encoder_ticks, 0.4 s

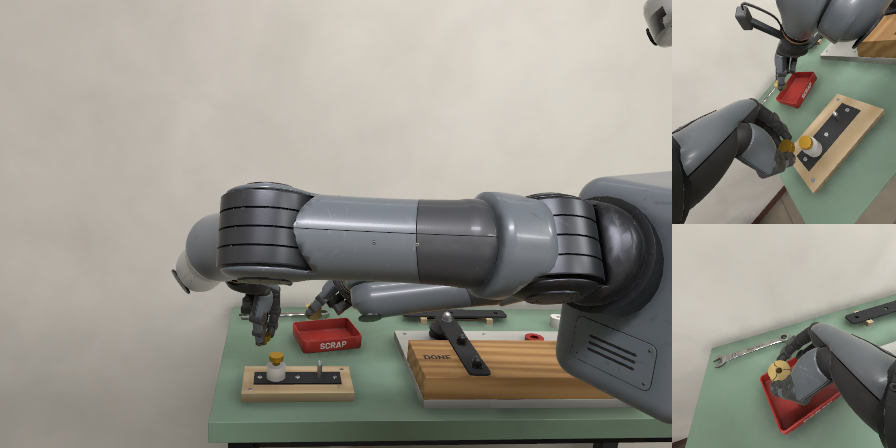R joints 60 -2 -63 47 3 -68 148, 730 111 77, 53 43 -73, 51 -85 -12, 15, tips 17 25 123, 25 68 125, 6 45 64, -14 43 56. L joints 61 84 -82 85 -51 36 128, 595 302 113, 2 0 -100, -72 69 -1, 16, tips 17 -32 123, 25 -65 125, 6 -64 125, -14 -43 56. Torso joints 700. Base. Camera -294 729 571, 82 -52 -25, -53 -85 5
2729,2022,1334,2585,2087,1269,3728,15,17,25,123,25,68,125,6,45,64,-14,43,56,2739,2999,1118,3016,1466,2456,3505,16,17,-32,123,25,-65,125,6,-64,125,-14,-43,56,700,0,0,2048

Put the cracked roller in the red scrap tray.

2729,2015,1328,2568,2091,1280,3735,0,20,40,120,24,53,121,6,45,64,-13,43,56,2738,2999,1119,3015,1467,2456,3504,1,21,-62,110,24,-47,118,6,-47,117,-13,-43,56,700,0,0,2048
